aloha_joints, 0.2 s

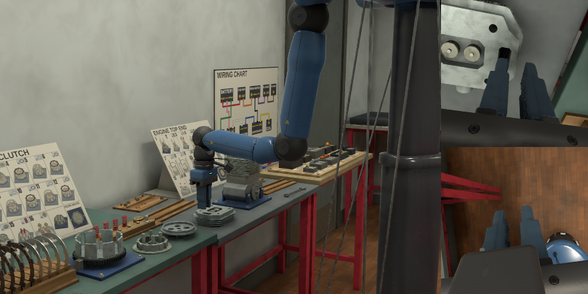R joints 32 -14 143 1 -98 20, 364 -390 1064, 44 -26 -86, -74 -65 -18, 17. L joints 31 2 94 0 -96 5, 396 402 856, 0 0 -100, -58 81 0, 18. Torso joints 783. Base. Camera -1272 1060 1349, 91 -39 -17, -40 -92 0
[0.533, 0.026, 1.641, 0.001, -1.667, 0.092, 0.19, 0.556, -0.247, 2.493, 0.009, -1.704, 0.348, 0.19, 0.783, 0.000, 0.000, 0.000]

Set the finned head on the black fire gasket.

[0.533, 0.023, 1.607, 0.000, -1.629, 0.091, 0.19, 0.556, -0.247, 2.493, 0.009, -1.704, 0.348, 0.19, 0.783, 0.000, 0.000, 0.000]
